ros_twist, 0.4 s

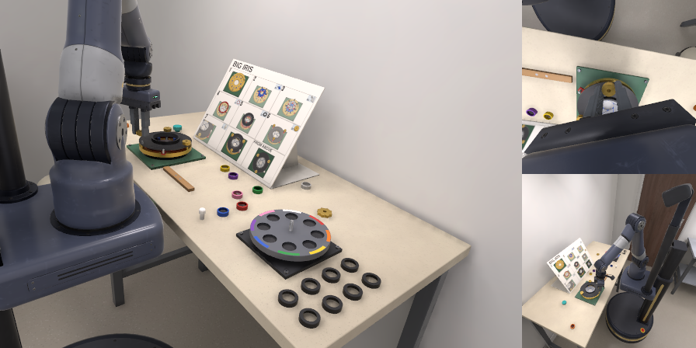R 277 313 88, 0 -2 -100, -45 89 -2, 24. Base. Camera -109 -676 468, 59 68 -43, 78 -61 9

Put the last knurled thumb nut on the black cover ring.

twist: {linear: {x: 0.001, y: 0.020, z: 0.002}, angular: {x: 0.02, y: 0.00, z: 0.13}}
gripper: {position: 0.000}
cmd_vel: {linear: {x: 0.000, y: 0.000}, angular: {z: 0.000}}
